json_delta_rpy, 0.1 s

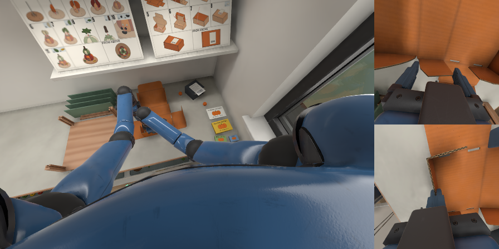R 466 119 69, 2 0 -100, 100 2 2, 3. L 636 217 57, -1 0 -100, -100 -4 1, 87. Base. Camera 88 -17 830, 44 -10 -89, -23 -97 0

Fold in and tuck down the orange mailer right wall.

{"right": {"grip": 0.00}, "left": {"position": {"x": -3.6, "y": -0.2, "z": 2.2}, "rotation": {"roll": -0.3, "pitch": -0.2, "yaw": 0.0}}}
